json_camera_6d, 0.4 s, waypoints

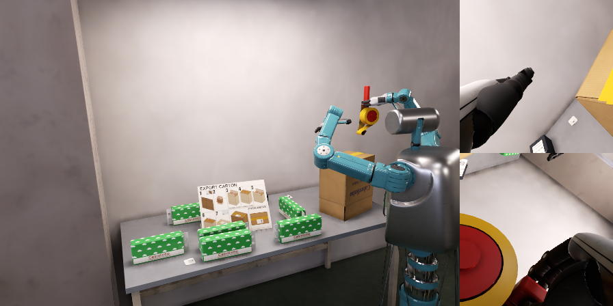R 864 -313 1960, -24 -5 97, -97 10 -23, 16, tips 15 31 124, 24 62 126, 6 62 125. L 537 -68 1752, 2 91 41, 14 40 -90, 31, tips 56 -104 74, 27 -145 95, 4 -154 102. Base. Camera 1607, -5 -98 -21
{"right": {"position": [0.864, -0.313, 1.960], "rotation": [0.088, 0.994, 0.068, -0.967, 0.101, -0.233], "gripper": 0.016, "thumb": [0.015, 0.031, 0.124], "index": [0.024, 0.062, 0.126], "middle": [0.006, 0.062, 0.125]}, "left": {"position": [0.537, -0.068, 1.752], "rotation": [0.990, -0.075, 0.118, 0.138, 0.404, -0.904], "gripper": 0.031, "thumb": [0.056, -0.104, 0.074], "index": [0.027, -0.145, 0.095], "middle": [0.004, -0.154, 0.102]}, "base": [0.000, 0.000, 0.000]}

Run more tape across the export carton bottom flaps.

{"right": {"position": [0.866, -0.312, 1.966], "rotation": [0.089, 0.994, 0.065, -0.967, 0.102, -0.232], "gripper": 0.001, "thumb": [0.015, 0.056, 0.115], "index": [0.021, 0.047, 0.120], "middle": [0.006, 0.052, 0.121]}, "left": {"position": [0.539, -0.068, 1.757], "rotation": [0.990, -0.073, 0.118, 0.137, 0.400, -0.906], "gripper": 0.031, "thumb": [0.056, -0.104, 0.074], "index": [0.027, -0.145, 0.096], "middle": [0.004, -0.154, 0.102]}, "base": [0.001, -0.002, 0.000]}
